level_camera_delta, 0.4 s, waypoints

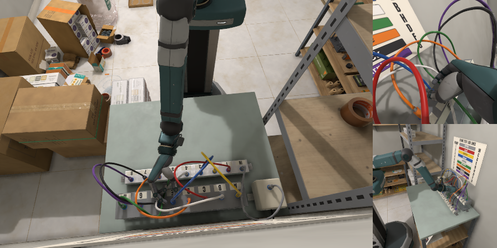R -72 689 75, 45 34 -83, -88 0 -48, 10, tips 15 30 124, 15 67 125, 6 44 75. Base. Camera 827, -3 90 44, 100 3 0

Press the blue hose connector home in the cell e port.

R504503495500499501501t500500500i500500501m500500500 B500500500
